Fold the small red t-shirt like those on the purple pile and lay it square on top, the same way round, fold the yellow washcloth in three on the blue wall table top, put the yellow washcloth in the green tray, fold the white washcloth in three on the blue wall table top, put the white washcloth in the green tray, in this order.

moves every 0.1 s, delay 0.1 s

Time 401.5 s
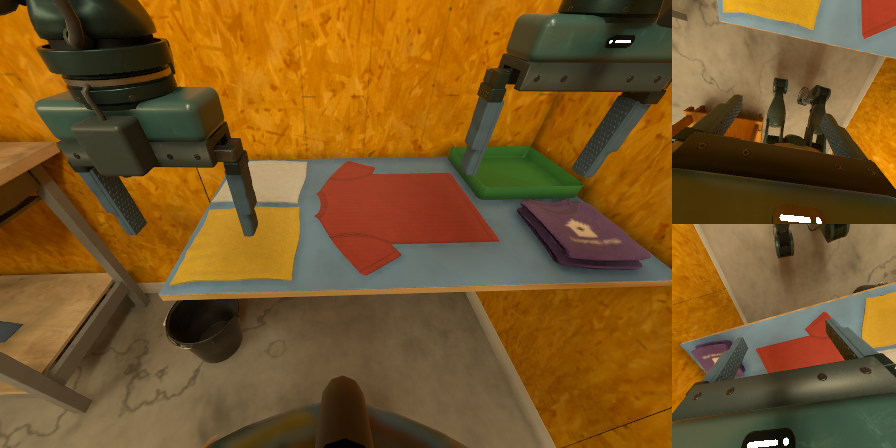C540 R548535313500600500400500501110e608494268 L461546303500600500600500498110e390504282

hold
B504498501
B513492503
B527484505
B539477507
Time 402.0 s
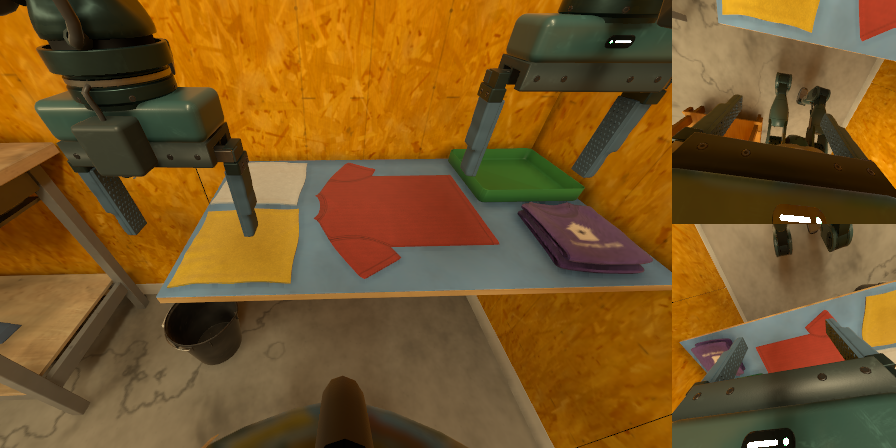C540 R548535314500600501400500501110e607494267 L461546303500600500600500498110e390504281

B548472509
B552470510
B552470510
B548472509
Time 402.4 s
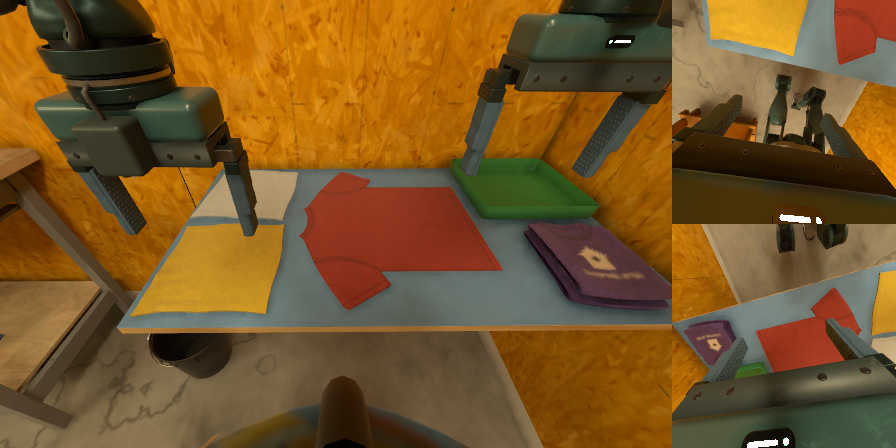C540 R548535313500600500400500501110e606494265 L461546303500600500600500498110e388504279

B540476508
B529483506
B515492503
hold
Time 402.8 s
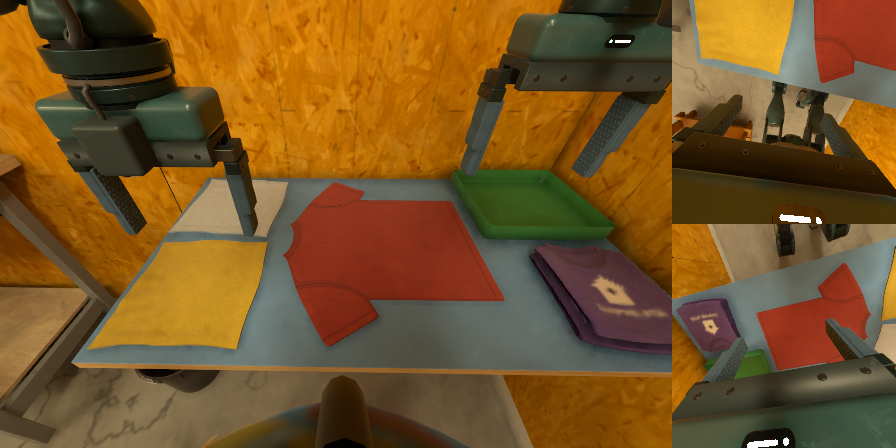C540 R548535313499600500400499501110e607494267 L461546302500600499600500498110e389504281

hold
hold
hold
hold
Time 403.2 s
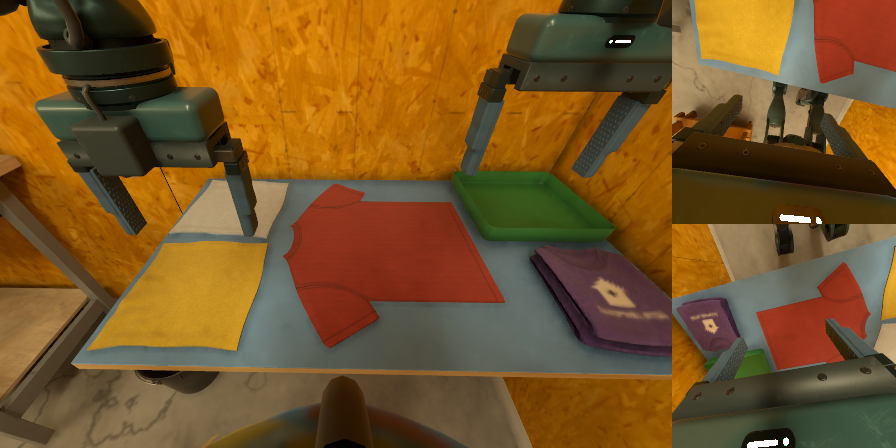C540 R548535313500600500400500501110e608494268 L461546303500600500600500498110e390504282

hold
R500501500
R502504501500503500500 L502503500500497500500
R503508502500506500494 L504507501500494500494
R505513503500509500500 L507512501500491500500
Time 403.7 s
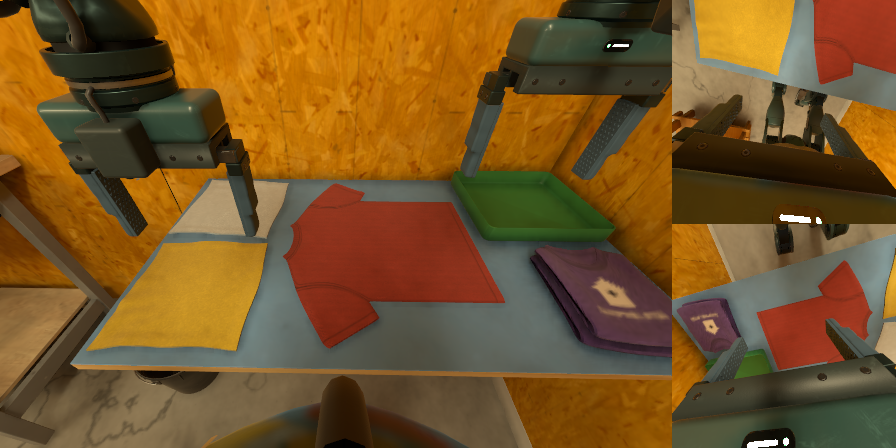C540 R549536314500600500400500504110e608494268 L462547303500600500600500501110e390504282

R507518504500512500488 L509515502500488500488
R509523505500515500500 L512519502500485500500
R511527506500518500493 L514522502500482500493
R511529506500520500500e507507498 L515524502500481500500
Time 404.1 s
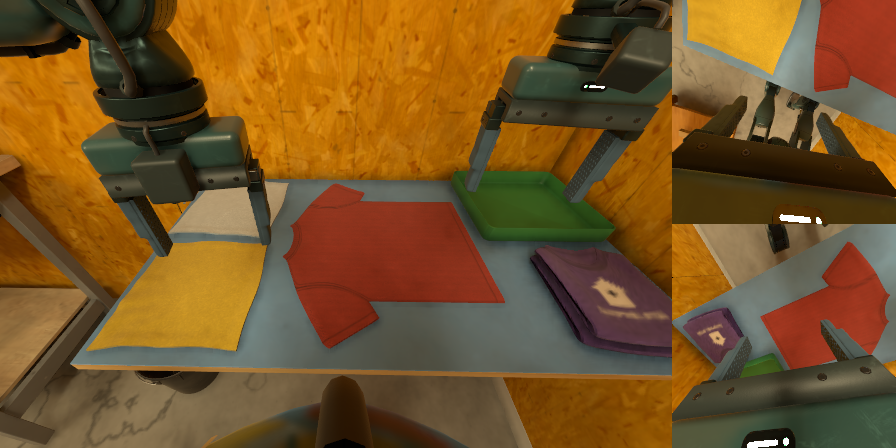C540 R552544316500600500403500522093e610497268 L466554303500600500598500520093e392504285

R511529506500520500494e506506498 L515524503500480500494
R511528506500519500500e506507499 L514523503500480500500
R511529507500520500494 L514524502500480500494
R511529507500520500500 L514524502500481499500e514498509
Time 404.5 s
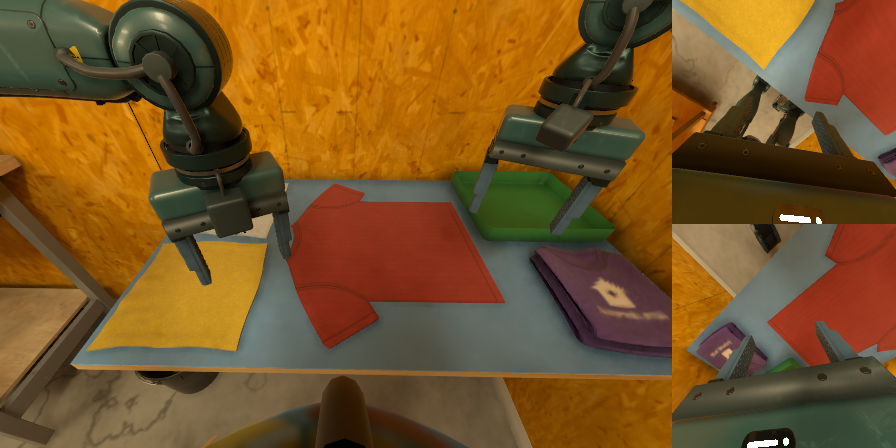C540 R557556318500600500413500549080e613500268 L472564304499600499588501547080e398504289

R512529507500520500494e509518504 L515524502500481499494
R511528506501519500500e509520504 L515523503501481500500
R512529506500519500493e508519503 L515524503501480500493
R511529506500520500500e506515503 L515524503500480500500
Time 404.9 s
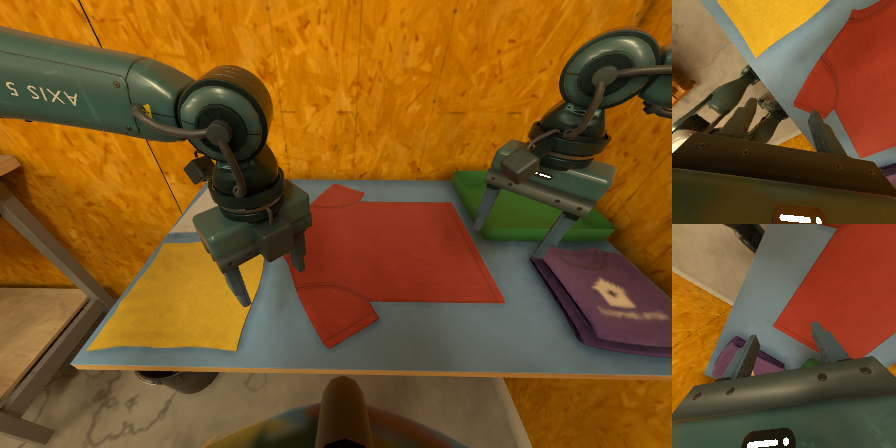C540 R561568321500600500430500572068e616507269 L478574305499600500572500569068e404503293

R511529507500520500494e506516503 L514523502500480499494
R511529507500520500500e506517503 L515523502500480499500
R512528507501519500493e507522503 L514524502500480500493
R512529506501520499500 L515524503500480500500
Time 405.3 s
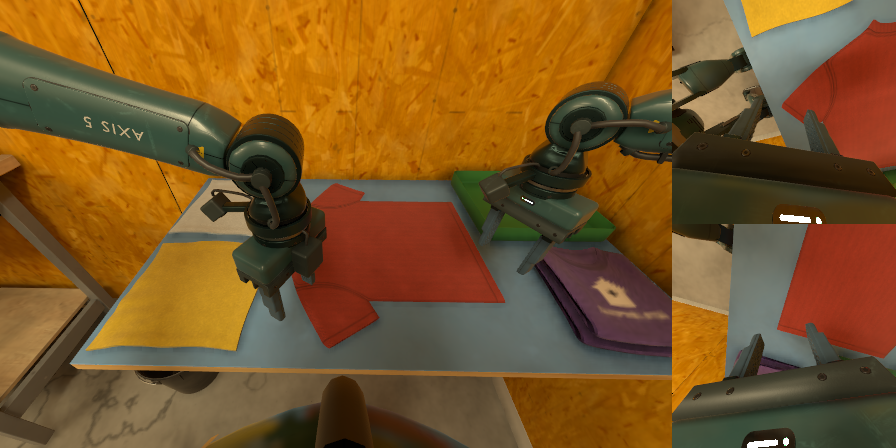C540 R566580324500600500454500589055e618513271 L484584306500600500549500587055e412504298

R512529506500520500494 L515523503501481500494
R511529506500520500500e504516502 L514524503501481500500
R511528507500519500496e504519503 L514523503500481500496
R510525506500517500500e502514503 L513521502500483499500
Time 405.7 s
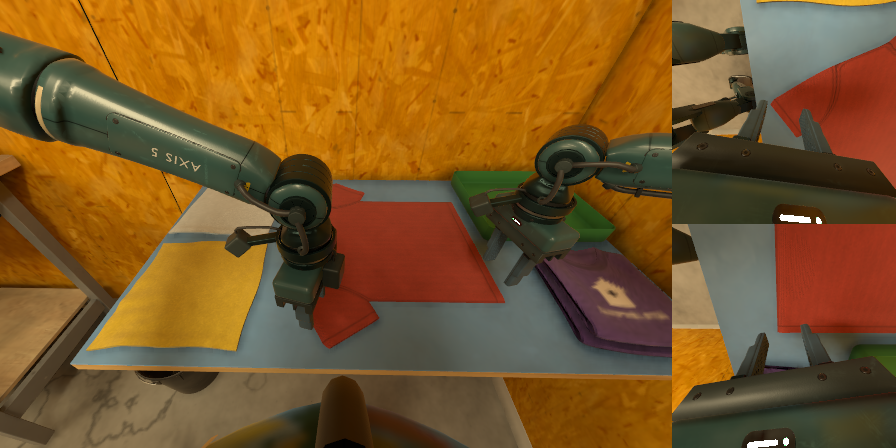C540 R571593326500600500481500598042e620521272 L490594307499600500523500597043e421506303

R508520505500514500500 L511517502500486499500
R505515503501510500500 L507513501500490500500
R504510502501507500500 L505508501501493500500
R503505501500504500500 L503505500501496500500
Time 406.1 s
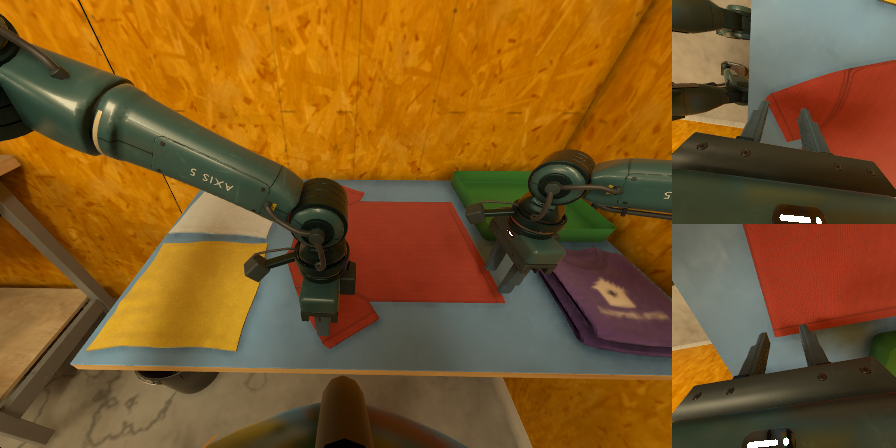C540 R574601328500600500500500600042e621525273 L494601308500600500505500600042e428509306

R501502500500501500497 L501502500500498500497
L500500500
hold
hold
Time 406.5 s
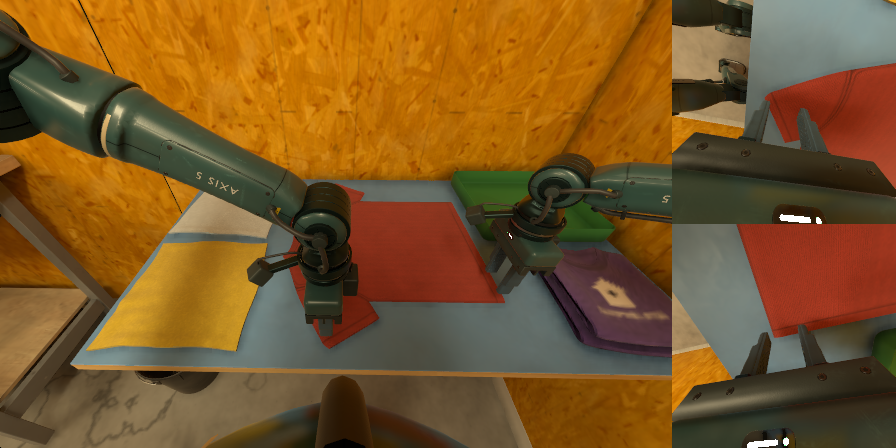C540 R574602328500600500502500600039e621526273 L495602308500600500502500600039e429510306

hold
R500504501 L501504500
R500509502 L501509501
R501514503 L502514501
R501517503 L503517501
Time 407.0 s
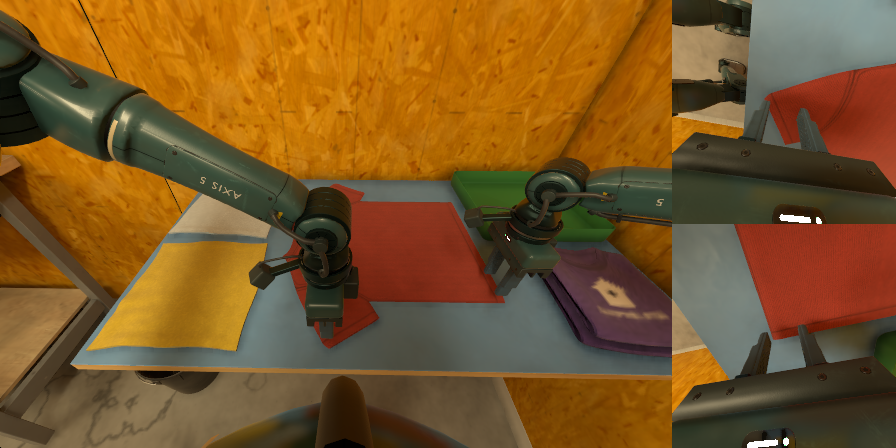C540 R574604329500600500502500600039e621526273 L495604308500600500502500600039e430511307

R501516502 L503516501
R501512502 L502512501
hold
hold
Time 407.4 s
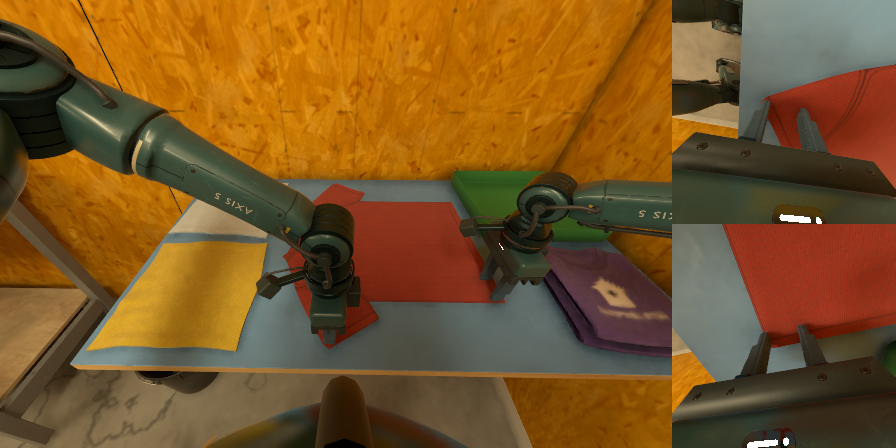C540 R575610330500600500502500600039e620528275 L496610308500600500502500600039e432514309

L500500500
hold
hold
R500501500
R500502500
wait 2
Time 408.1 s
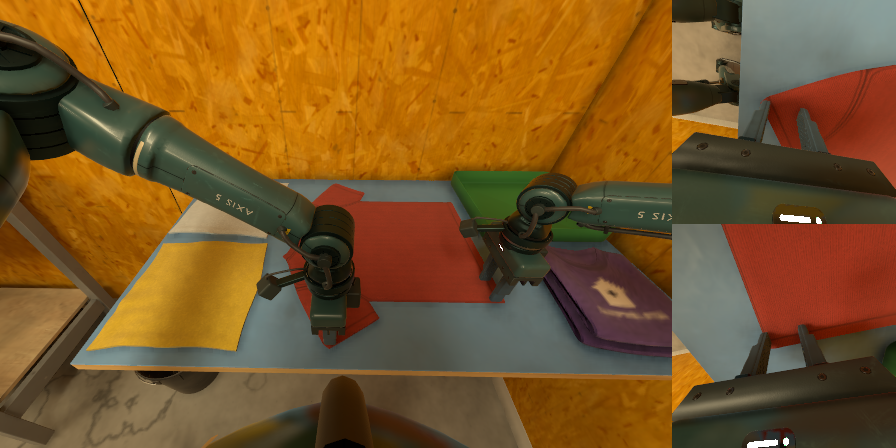C540 R575610330500600500502500600039e620529275 L496610308500600500502500600039e432514309

hold
R499501500 L500501500
R499502500 L500502500
hold
hold
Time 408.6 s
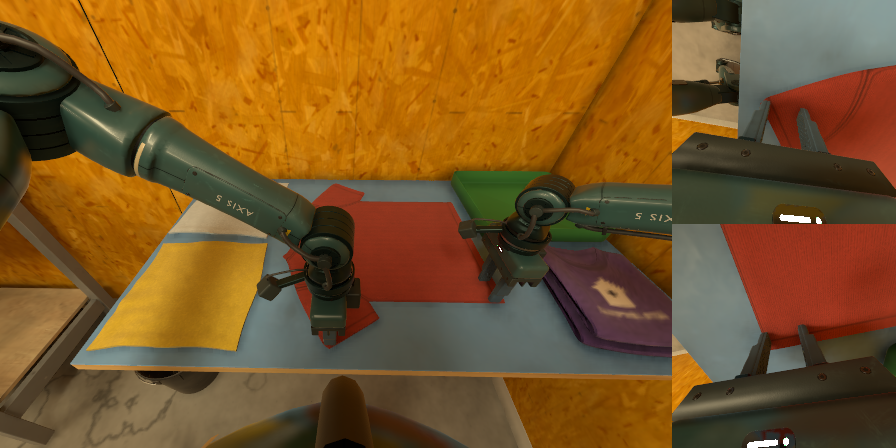C540 R574611330500600500502500600039e620529275 L496610308500600500502500600039e432515309

hold
R500501500 L500501500
R500502500 L500502500
hold
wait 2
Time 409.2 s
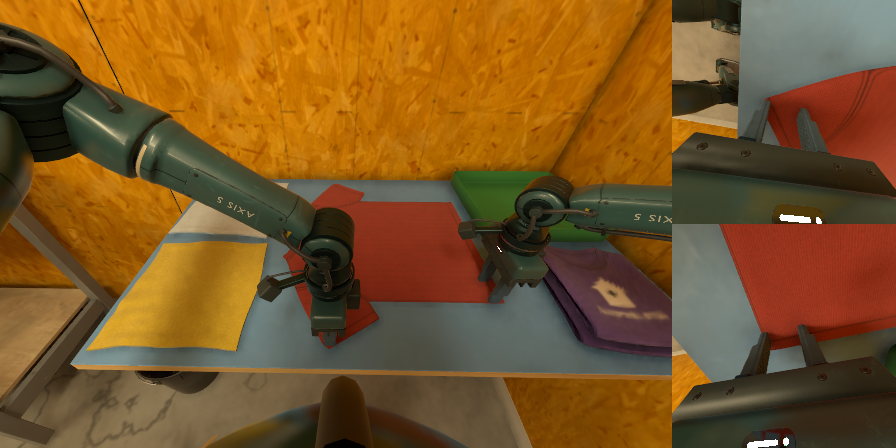C540 R575611330500600501502499600039e620529276 L496611308500600500502500600039e433515309

L500501500
L500502500
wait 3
L500501500
L500502500
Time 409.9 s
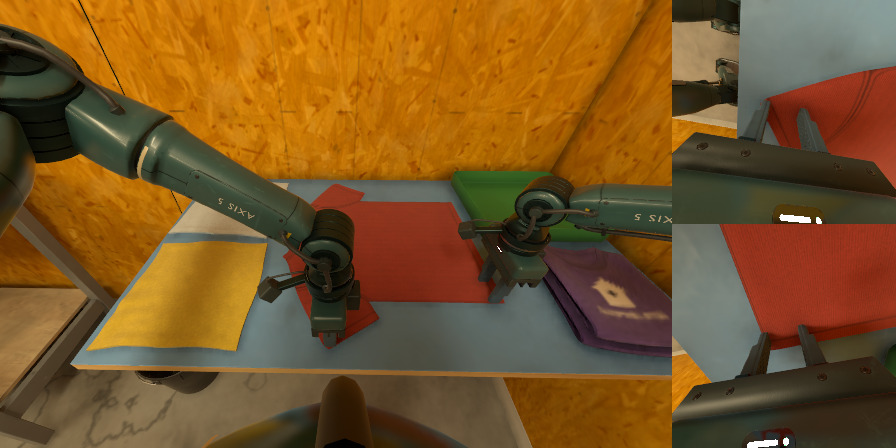C540 R575611330500600501502499600039e620529276 L496611308500600500502500600039e433515309

hold
hold
R500502500499500500494 L500501500500500500494
R500502500499500500490 L500502500500500500490
hold
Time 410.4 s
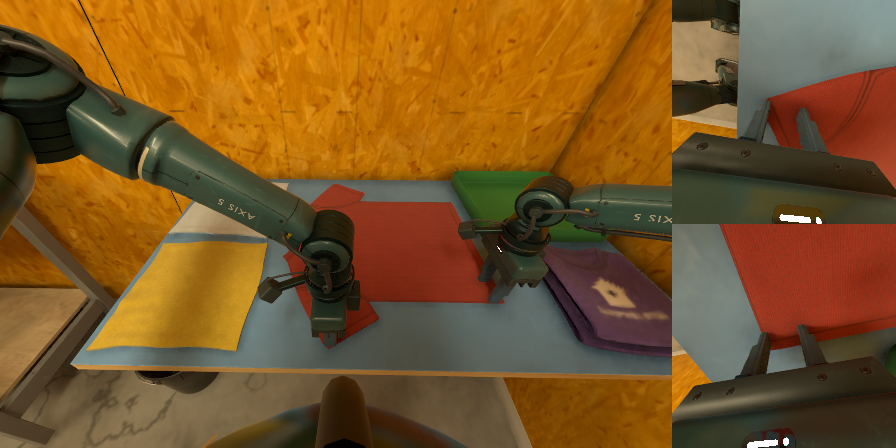C540 R575611330500600500502500600039e620529276 L496612308500600500502500600034e433515309

R501502500500500500497 L500502500500500500497
hold
hold
R500502500500500500495 L500502501500500500495
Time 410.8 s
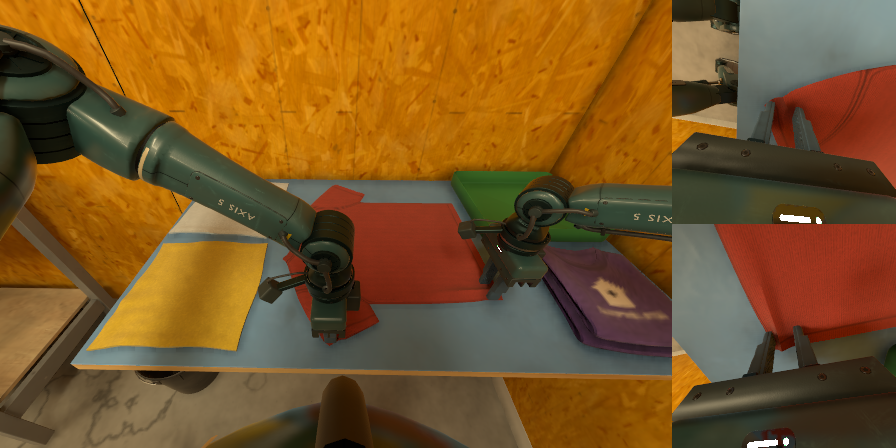C540 R575611330500600500502500600027e620529276 L496612308500600500502500600027e433516309

hold
hold
hold
R500502499499500500493 L499502500500500500493
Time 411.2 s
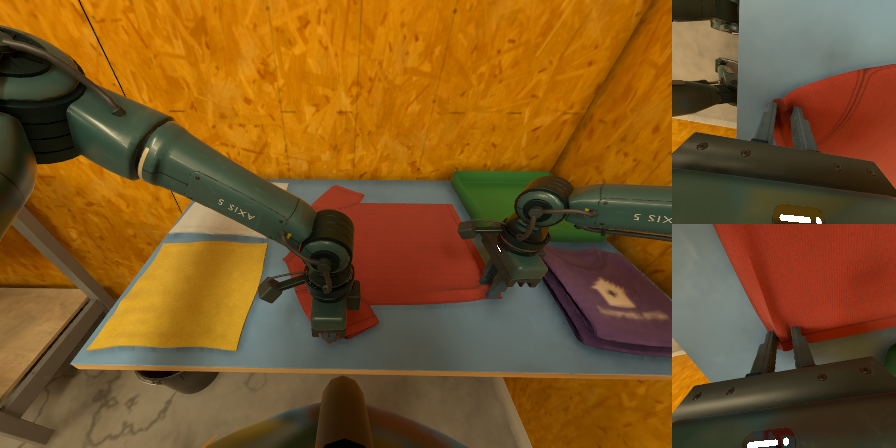C540 R575611330500600501502499600022e620529276 L496612308500600500502500600022e433516309

hold
hold
hold
R501502500500500499492 L500502500500500500493
R501502500500500499492 L500502500500500500493
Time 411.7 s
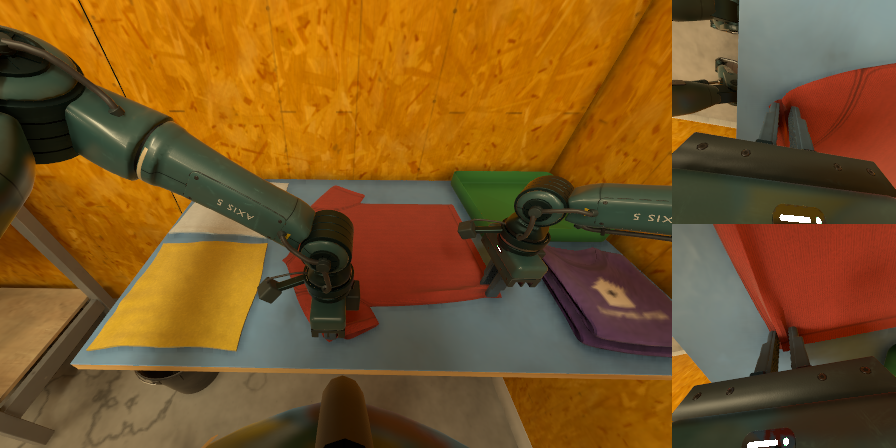C540 R574611330500600500502500600015e620529276 L496612308500600500502500600015e433516309

L500502500500500500495
hold
hold
hold
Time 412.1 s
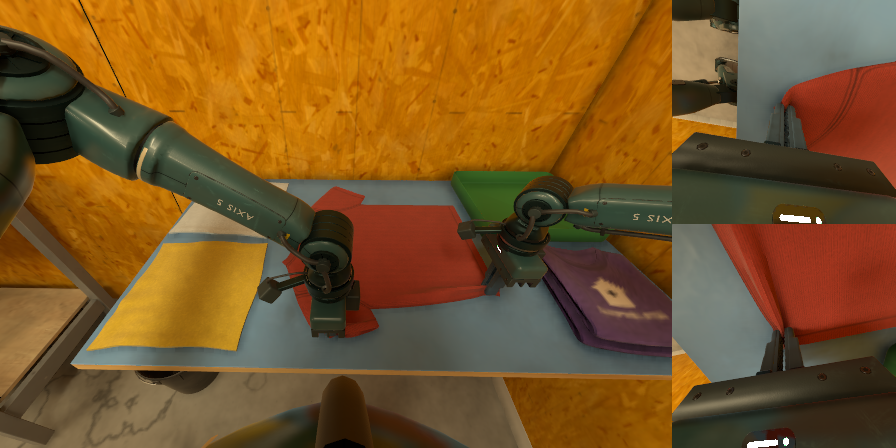C540 R575611330500600501502499600005e620529276 L496612308501600501502499600003e433516309

hold
hold
R500502500499500500495
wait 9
R500499498 L499499498
R500496495 L499495495
